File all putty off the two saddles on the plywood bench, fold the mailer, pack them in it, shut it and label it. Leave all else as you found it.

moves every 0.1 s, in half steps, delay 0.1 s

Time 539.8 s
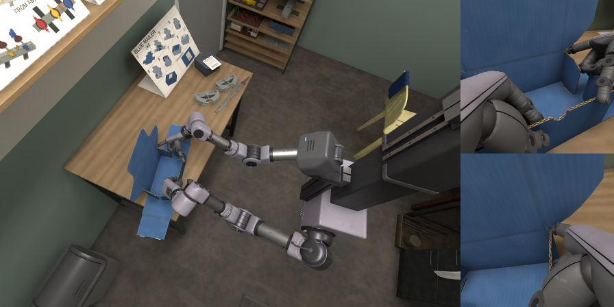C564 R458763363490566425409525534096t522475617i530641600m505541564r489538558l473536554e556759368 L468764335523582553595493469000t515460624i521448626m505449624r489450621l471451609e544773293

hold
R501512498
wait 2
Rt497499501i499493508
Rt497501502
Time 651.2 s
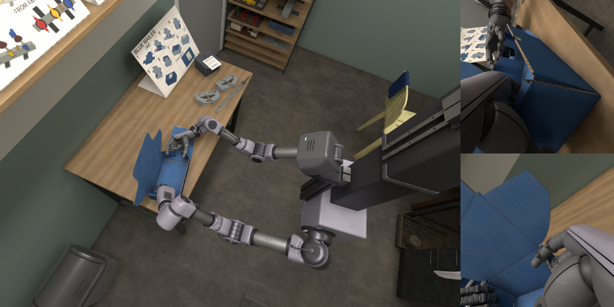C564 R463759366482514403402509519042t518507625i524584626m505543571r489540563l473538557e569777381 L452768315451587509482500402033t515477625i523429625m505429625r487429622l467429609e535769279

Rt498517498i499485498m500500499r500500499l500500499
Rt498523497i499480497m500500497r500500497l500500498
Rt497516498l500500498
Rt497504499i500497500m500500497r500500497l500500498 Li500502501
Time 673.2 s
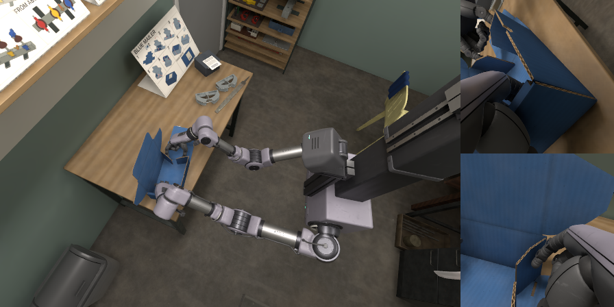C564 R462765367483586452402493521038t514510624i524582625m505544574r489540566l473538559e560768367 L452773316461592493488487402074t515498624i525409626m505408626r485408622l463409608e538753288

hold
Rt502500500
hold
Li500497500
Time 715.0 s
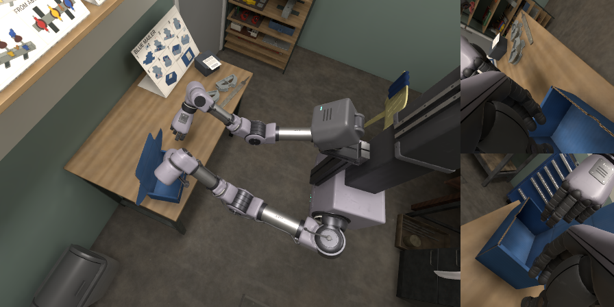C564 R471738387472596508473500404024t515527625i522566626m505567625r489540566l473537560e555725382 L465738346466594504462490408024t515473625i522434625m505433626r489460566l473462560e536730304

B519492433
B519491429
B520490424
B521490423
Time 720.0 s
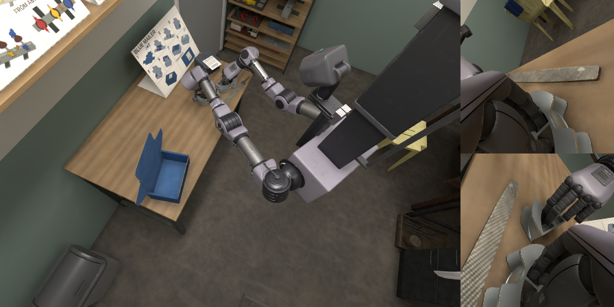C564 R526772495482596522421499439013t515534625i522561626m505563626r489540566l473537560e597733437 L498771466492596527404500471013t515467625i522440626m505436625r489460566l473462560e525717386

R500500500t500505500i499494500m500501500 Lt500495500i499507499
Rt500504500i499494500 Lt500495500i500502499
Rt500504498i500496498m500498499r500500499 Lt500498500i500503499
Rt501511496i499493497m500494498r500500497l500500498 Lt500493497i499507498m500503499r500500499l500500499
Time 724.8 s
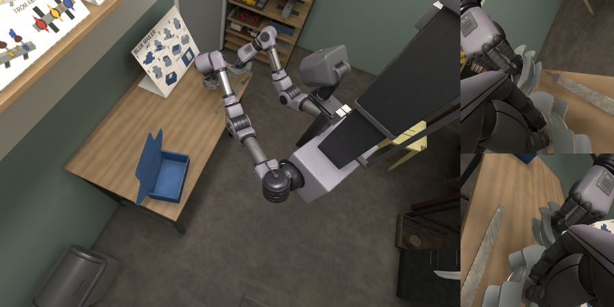C564 R543741499483596523418500443002t515541624i521554625m505561624r488543556l472540551e604732443 L508742473483596522421500439002t515460624i521447626m505439625r488457556l472460551e536724390

R500498500
hold
R502500501
hold
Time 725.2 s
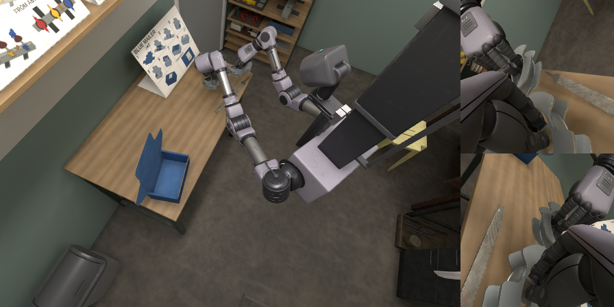C564 R543741499483596523418500443002t515541624i521554625m505561624r488543556l472540551e604732443 L508742473483596522421500439002t515460624i521447626m505439625r488457556l472460551e536724390

hold
hold
B499500503
B497501510
L500498500 B495501521
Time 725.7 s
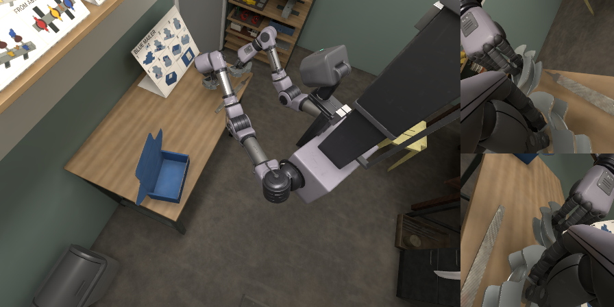C564 R542741498483596523418500442002t515541624i521554625m505561624r488543556l472540551e603732443 L507742473483596522421500438002t515460624i521447626m505439625r488457556l472460551e536724389

B492502533
B489503544
B486503553
B484503561
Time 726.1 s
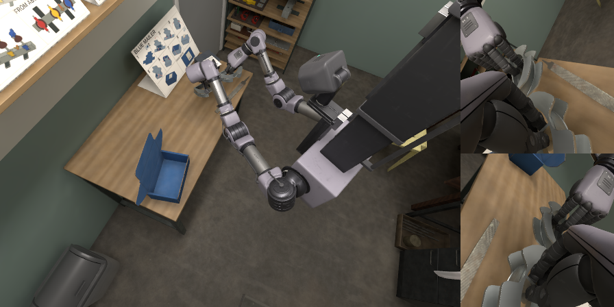C564 R527741485481596521425500433002t515541624i521554625m505561624r488543556l472540551e595732438 L495742456480596520429500430002t515460624i521447626m505439625r488457556l472460551e533724379

R500498500 B483504568
B482504572
B481504575
B480503578
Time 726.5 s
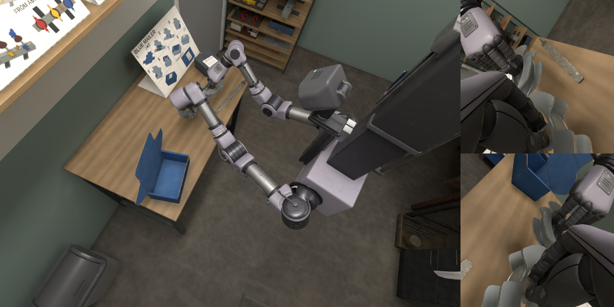C564 R501741456477596517441500419002t515541624i521554625m505561624r488543556l472540551e579732426 L476742421477596516445500417002t515460624i521447626m505439625r488457556l472460551e530724355

B480503578
B481504574
B482504572
Ri499490497m500491496 B483504567
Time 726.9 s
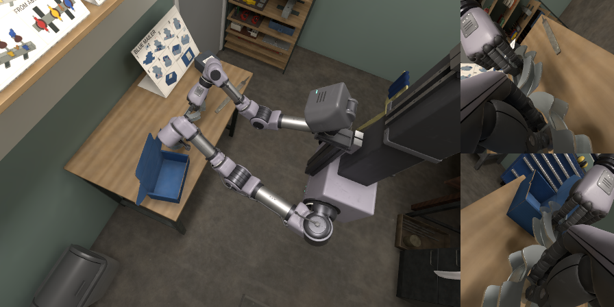C564 R482742419474596511461500408002t515541624i521554625m505561624r488543556l472540551e564732407 L465742379474596510466500406002t515460624i521447626m505439625r488457556l472460551e533724327

B484503561
R501498502500500500500 B487503550
B490502541
B493501530
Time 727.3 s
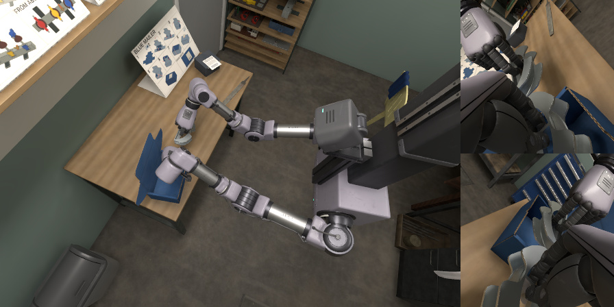C564 R473742388473596506478500402002t515541624i521554626m505561624r488543556l472540551e555731389 L464742346472596505483500401002t515460624i521447626m505439625r488457556l472460551e540724305

B495501520
B497501510
hold
hold
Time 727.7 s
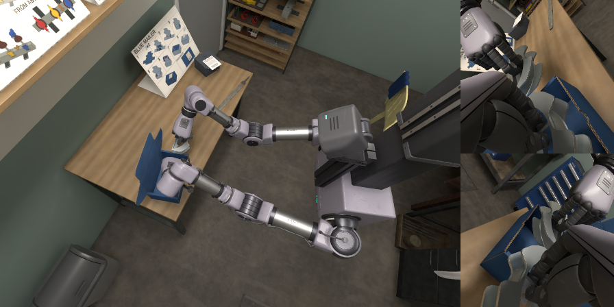C564 R471742379472596505483500401002t515541624i521554626m505561624r488543556l472540551e553731383 L464742336472596504488500401002t515460624i521447626m505439625r488457556l472460551e544724298

R498498502
hold
hold
hold
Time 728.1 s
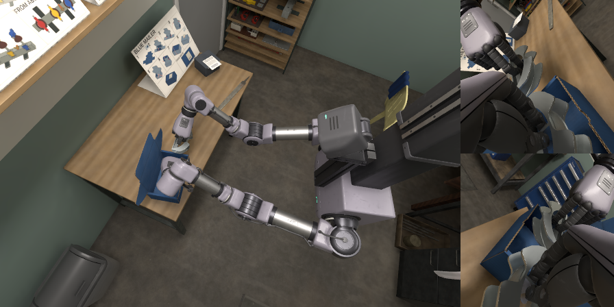C564 R471742379472596505483500401002t515541624i521554626m505561624r488543556l472540551e553732383 L464742337472596503488500401002t515460624i521447626m505439625r488457556l472460551e544724298

hold
hold
B505500500
B512500500
B514500500
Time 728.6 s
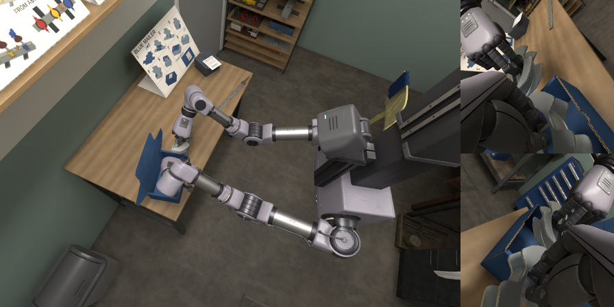C564 R470742379472596505483500401002t515541624i521554626m505561624r488543556l472540551e552732383 L463742337472596503488500401002t515460624i521447626m505439625r488457556l472460551e543724298

B509500500
hold
hold
hold
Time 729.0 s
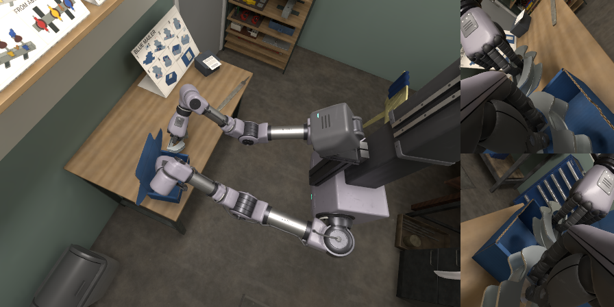C564 R466742380472596505483500401002t515541624i521554626m505561624r488543556l472540551e548731384 L459742337472596504488500401002t515460624i521447626m505439625r488457556l472460551e539724299

hold
hold
hold
Ri499489495
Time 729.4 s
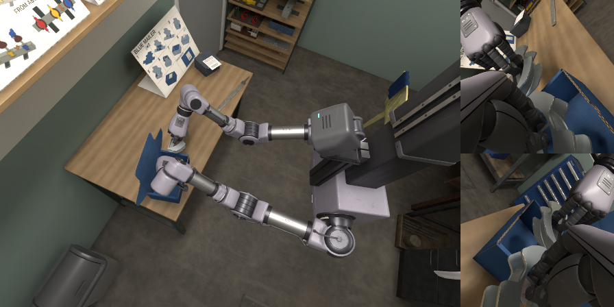C564 R466741380472596505483500401002t515541624i521554626m505561624r488543556l472540551e548732384 L459742337472596504488500401002t515460624i521447626m505439625r488457556l472460551e539724299

hold
hold
L491508507
L486520514500502500500t504483493
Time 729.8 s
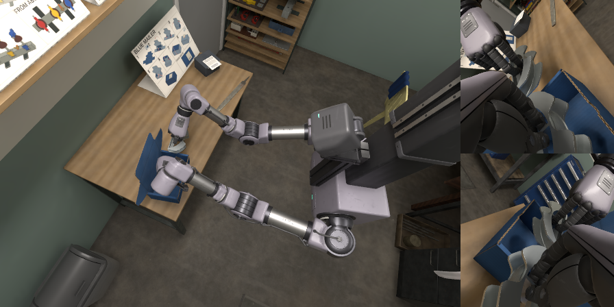C564 R466742380472596505483500401002t515541624i521554626m505561624r488543556l472540551e548732384 L459742337472596504488500401002t515460624i521447626m505439625r488457556l472460551e539724299

L482522518500504500500
L482522516
L487530510
L496540502
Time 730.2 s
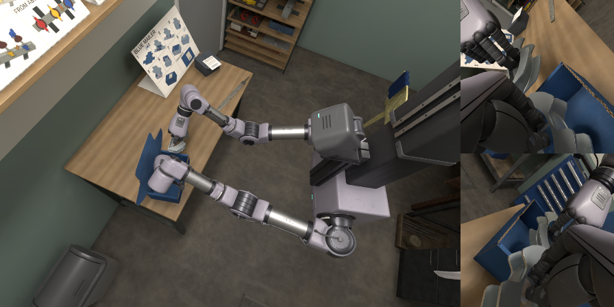C564 R466742380472596505483500401002t515541624i521554626m505561624r488543556l472540551e548732384 L456748341473596504486500401002t516460624i521447626m505439624r488457556l472460551e538719299

L498542500
L498542500
L498542500
L496542502
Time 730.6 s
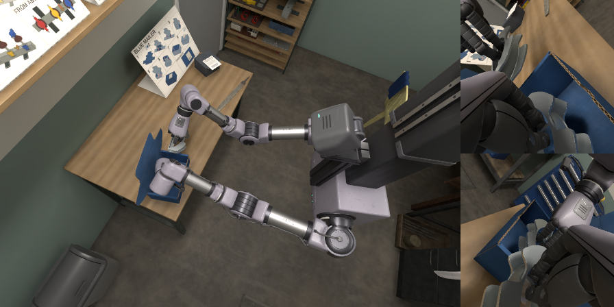C564 R467742380472596505483500401002t515541624i521554626m505561624r488543556l472540551e548732384 L455757341472596504486500401002t516460624i521447626m505439624r488457556l472460551e539722298

L498542502
L498538500
L498528500
L498516500
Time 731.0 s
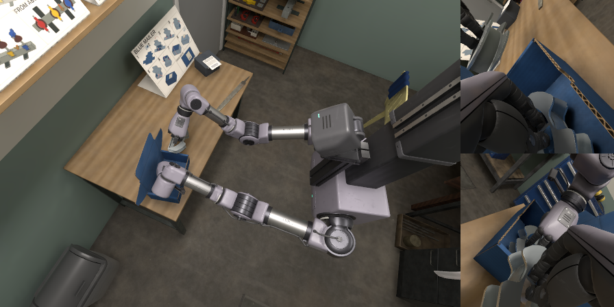C564 R467742380472596505483500401002t515541624i521554626m505561624r488543556l472540551e548732384 L455767341473596504486500401002t516460624i521447626m505439624r488457556l472460551e539725298

L498512500
L500512500
L500512500
L500510500
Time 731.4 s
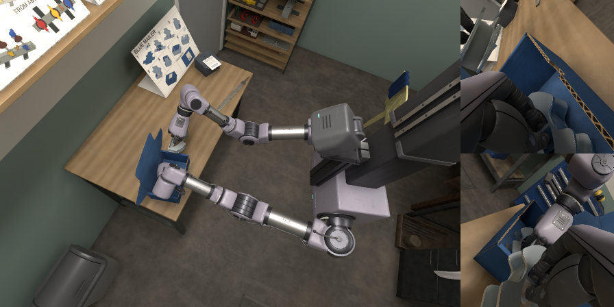C564 R467742380472596505483500401002t515541624i521554626m505561624r488543556l472540551e548732384 L455770341472596504486500401002t516460624i521447626m505439624r488457556l472460551e539725298

L498504500t502483493i499514494
hold
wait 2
L500502500t501491497i499507497m500503499
Lt501500500i500501500m500501500
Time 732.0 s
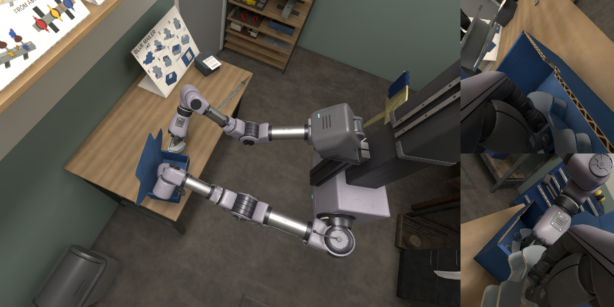C564 R467742380472596505483500401002t515541624i521554626m505561624r488543556l472540551e548732384 L455771341472596504486500401002t516460624i521447626m505440624r488457556l472460551e539726298

Lt500501500i500499500m500499500
hold
Lt500501500i500499500m500499500
Li500499500m500498500
Lt500505499i501495499m500494500
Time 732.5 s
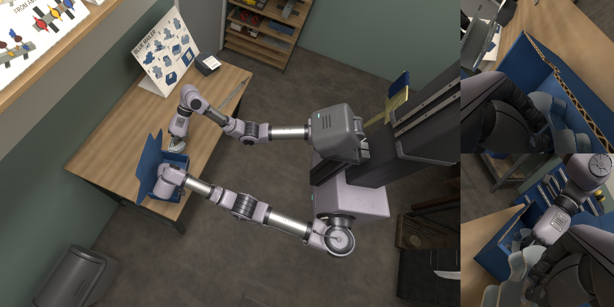C564 R466742380472596505483500401002t515541624i521554626m505561624r488543556l472540551e548732384 L455771341472596504486500401005t516463624i521445626m505439624r488457556l472460551e539726298

Lt499510499i501487499m500489500r500502504l500501504
Lt499509500i501485499m500488501r500503506l501502505
L500500502t499505500i501487499m500490501r500503507l501502506
Lt500501501r500501506l500501504
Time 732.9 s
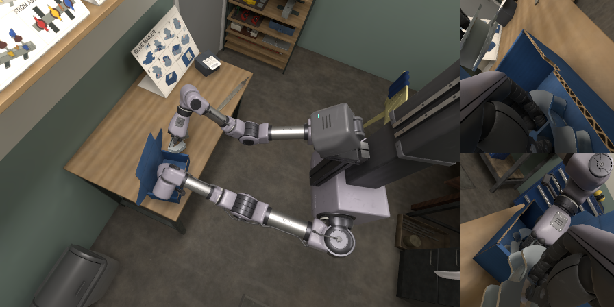C564 R466742380472596505483500401002t515541624i521554626m505561624r488543556l472540551e548732384 L455771341472596504486500401022t515470624i522436625m505429624r488459559l473461554e539726298

Li500499501m500501501r500500504l500501503
Li500500502m500508501
Li500501501m500510501l500500501
Li500504500m500505500
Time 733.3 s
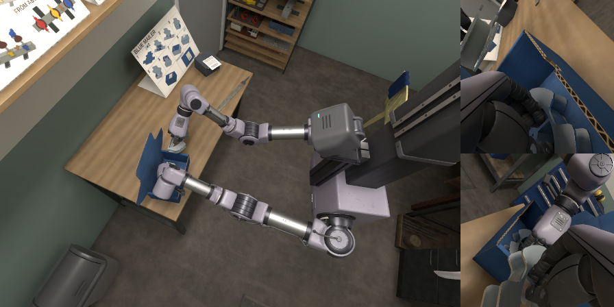C564 R466742380472596505483500401002t515541624i521554626m505561624r488543556l472540551e548732384 L455771341472596504486500401027t515472625i522431625m505427625r489460565l473463559e539726298

Lm500504500
L500496498t501487496i500506499m500505498r500500499l500500499
L500482498t502477492i499509497m500510496r500500497l500500497
L500468498t499502500i500499500m500501500r500500501l500500501
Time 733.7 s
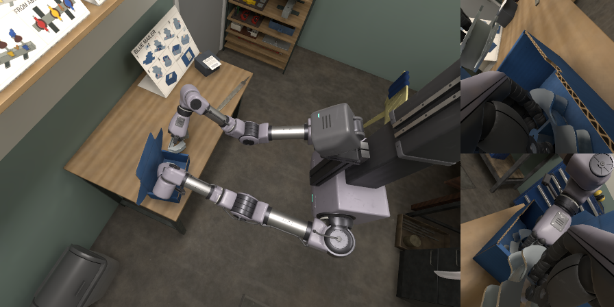C564 R466742380472596505483500401002t515541624i521554626m505561624r488543556l472540551e548732384 L455770341472596504486500401019t516469624i522436625m505434625r489460565l473462559e539726298

L500464500
L500460502r500500502l500500502
L500450500
L498440500
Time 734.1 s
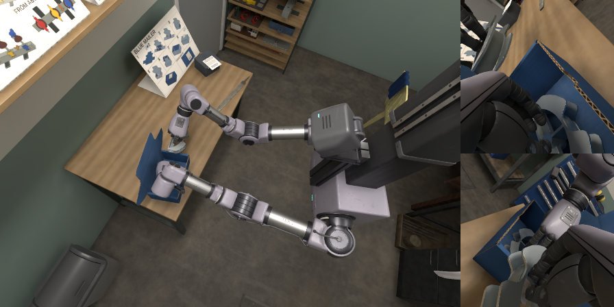C564 R466742380472596505483500401002t515541624i521554626m505561624r488543556l472540551e548732384 L455763341472596504486500401019t515469624i522435625m505435625r489460566l473462560e539724298

L498438500
L500454500
L500480500
hold
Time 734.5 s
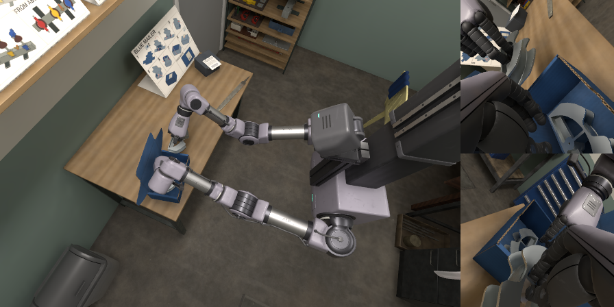C564 R466741380472596505483500401002t515541624i521554626m505561624r488543556l472540551e548732384 L455751341472596504486500401020t515471624i522435625m505435625r489460566l473462560e538720299

Rt502517493i499490496m500491495 L500500500
hold
R496500486 L498498484
R489502463 L499496458
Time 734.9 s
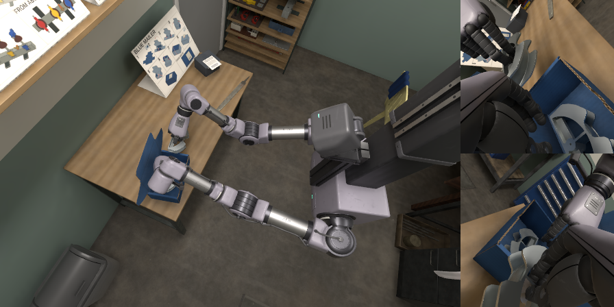C564 R466742380472596505483500401002t515541624i521554626m505560624r488543556l472540551e548732384 L455750341472596504486500401020t515471624i522435625m505435625r489460566l473462560e538719299

R483504444 L498496438
R483504440 L498496432
R483504442500502500500 L498494432
R483502444 L498494434
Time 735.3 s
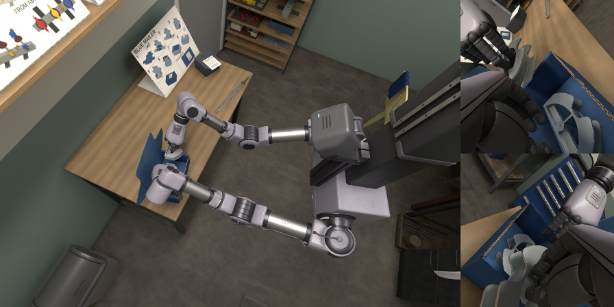C564 R463743369472596505483500401002t515541624i521554626m505560624r488543556l472540551e547730377 L455749329472596504486500401020t515471624i522435625m505435625r489460566l473462560e537725293

R483502444 L498496436
R483504440 L498496434
R483504440 L500494434
R483504442500502502500 L498494432
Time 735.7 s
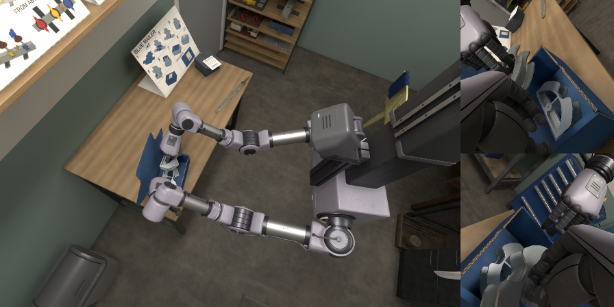C564 R460744357473596505482500402002t515541624i521554626m505560624r488543556l472540551e547727369 L454748315472596504486500401020t515471624i522435625m505435625r489460566l473462560e536728285

R483504444 L498496434
R483504442 L500496436
R486502455 L498496448
R494500481 L497498476
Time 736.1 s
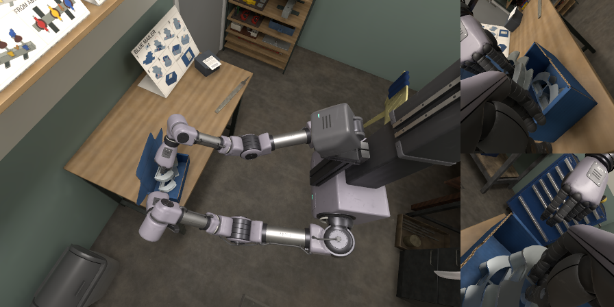C564 R456745344472596505482500402002t515541624i521554626m505560624r488543556l472540551e546722361 L454747300472596504486500401020t515471624i522435625m505435625r489460566l473462560e535730275

L500498498
hold
hold
R502512498
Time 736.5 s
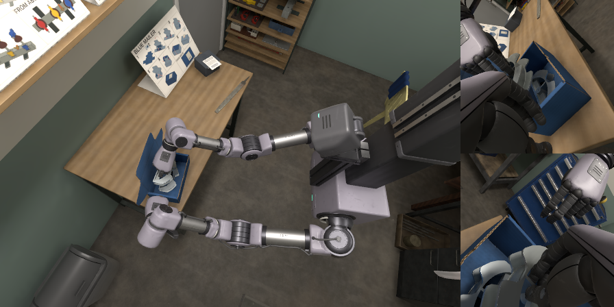C564 R455745341472596505482500402002t515541624i521554626m505560624r488543556l472540551e546721360 L454747297472596504486500401020t515471624i522435625m505435625r489460566l473462560e534730273

R502526498
R502536500
R500542500
R500542500
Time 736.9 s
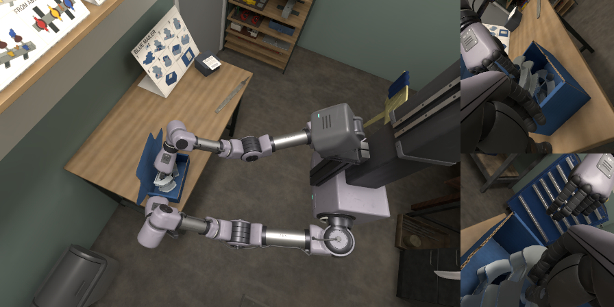C564 R456751341472596505482500402002t515541624i521554626m505560624r488543556l472540551e547724360 L454747297472596504486500401020t515471624i522435625m505435625r489460566l473462560e534730273

R500542500
R500532500
R500522500
R498516500
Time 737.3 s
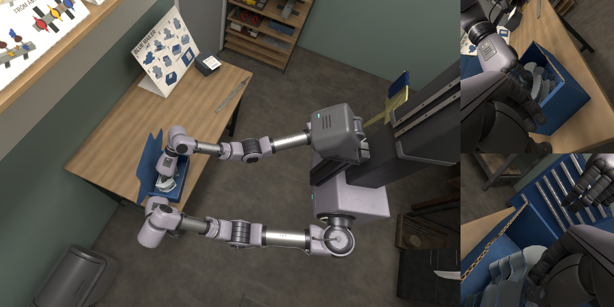C564 R456760341472596505482500402002t515541624i521554626m505560624r488543556l472540551e548728360 L454747297472596504486500401020t515471624i522435625m505435625r489460566l473462560e534730273

R498514500
R500508500
hold
R500498500
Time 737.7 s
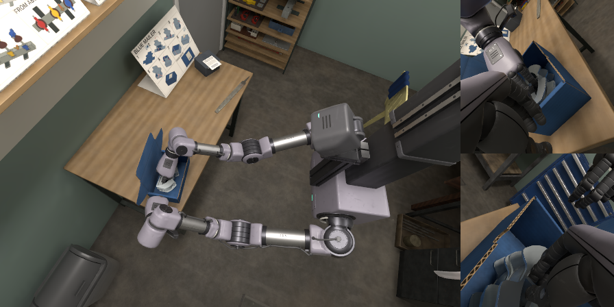C564 R455763341472596505482500402002t515541624i521554626m505560624r488543556l472540551e549729360 L454747297472596504486500401020t515471624i522435625m505435625r489460566l473462560e534730273

hold
hold
R500500500
R500504500
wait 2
R500504500t500509497i500495498m500496498
Rt500501500i500500501m500499500
Rt500499500i500501500m500501500
hold
Rt500499500i500501499m500501500
Ri500502500m500501500
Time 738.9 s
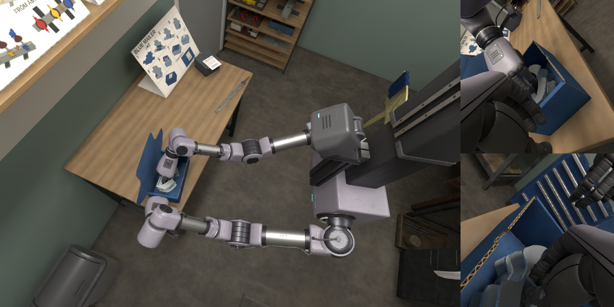C564 R455763341472596505482500402005t516539624i521555626m505561624r488543556l472540551e549730360 L454747297472596504486500401020t515471624i522435625m505435625r489460566l473462560e534730273

R500504500t499495500i501506500m500505500
Rt499489500i501512500m500510501r500498505l500499504
Rt499487499i501513499m500510501r500499505l501497505
Rt499491500i501511500m500509502r500499505l501498506
Rt499494500i501508500m500507502r500499505l500499505
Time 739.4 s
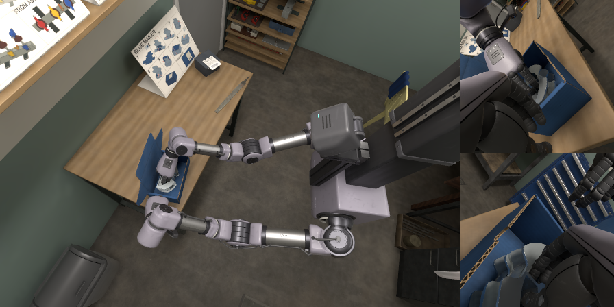C564 R455763341472596505481500402021t516530624i522563625m505569624r488541560l473539554e549729360 L454746297472596504486500401020t515471624i522435625m505435625r489460566l473462560e534730273

Rt499500501i500501501m500500502r500499505l500500504
Rt500502500i500499501m500497501r500499504
hold
Rt500502500i500498500m500495500
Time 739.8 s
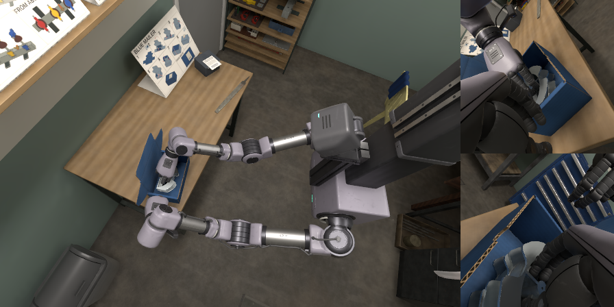C564 R455763341471596505482499402027t515527624i522567625m505571625r489540565l473538559e549729360 L454746297472596504486500401020t515471624i522435625m505435625r489460566l473462560e534730273

Rm500495500
Rt500501500m500499500
Rt501512497i499494499m500496499r500500498l500500499
Rt502521493i499489497m500492497r500500497l500500497
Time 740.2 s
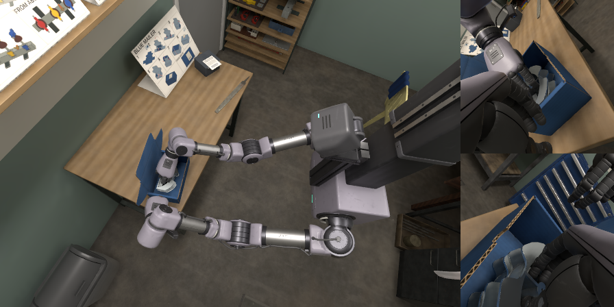C564 R455763341471596505482499402023t515528624i522565625m505567625r489540566l473538560e549730360 L454746297472596504486500401020t515471624i522435625m505435625r489460566l473462560e534730273

Rt502521493i499489497m500490497r500500497
Rt499490503i501506502m500500502r500500502l500500501
Rt498484504i501510502
Rt498482504i501510502
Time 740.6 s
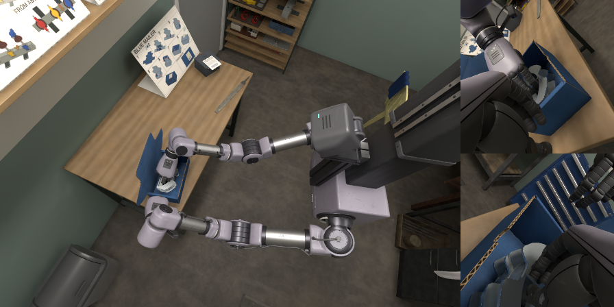C564 R455763341472596505482500402005t516541621i521558624m505564624r489540564l473538557e549730360 L454746297472596504486500401020t515471624i522435625m505435625r489460566l473462560e534730273

Rt499493501i501507501
R500498502t500499500
R500484502t500502500i500505501
R500472500t500502500
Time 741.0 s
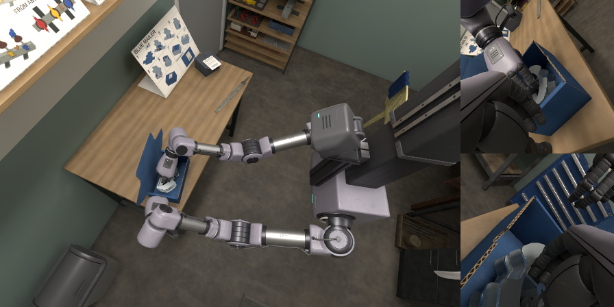C564 R455763341472596505482500402025t515526625i522566626m505566626r489540566l473538559e549729360 L454747297472596504486500401020t515471624i522435625m505435625r489460566l473462560e534730273

R500464500i500499500m500499500
R500456500i500496500
R500442500i500496499m500500499
R500446500
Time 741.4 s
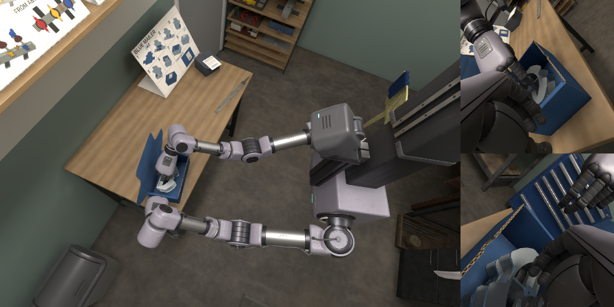C564 R455755341472596505482500402023t515528625i522567626m505565626r489540566l473538559e548727360 L454747297472596504486500401020t515471624i522435625m505435625r489460566l473462560e534730273

R500474500
hold
hold
hold
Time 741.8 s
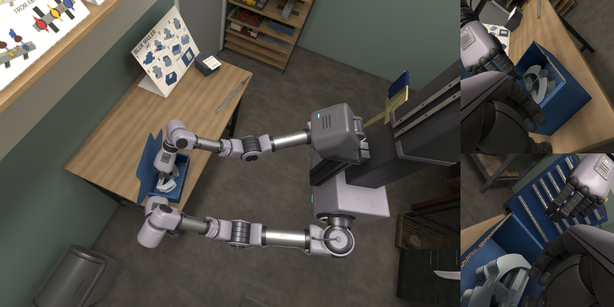C564 R455748341472596505482500402022t515528625i522565625m505565625r489540566l473538559e547723360 L454746297472596504486500401020t515471624i522435625m505435625r489460566l473462560e534730273

Rt504502500i500505501m500501501
Rt528515497i502522501m500513504r500499506l500500501
Rt546533484i505550493m500538504r500507531l501499514
Rt545549468i506560481m500567491r497547552l496522540
